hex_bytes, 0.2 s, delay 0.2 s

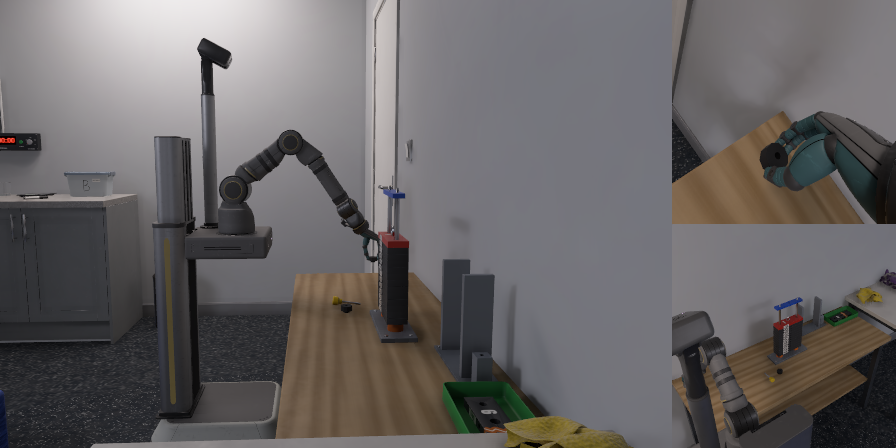R 140 366 1907, 0 100 0, 97 0 25, 25, tips 13 20 104, 20 59 106, 6 56 105. Base. Camera 438, 0 13 99, 100 0 0

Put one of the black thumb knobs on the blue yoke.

8065D27CC7EB801781E1D800800800800800800800800800800800800
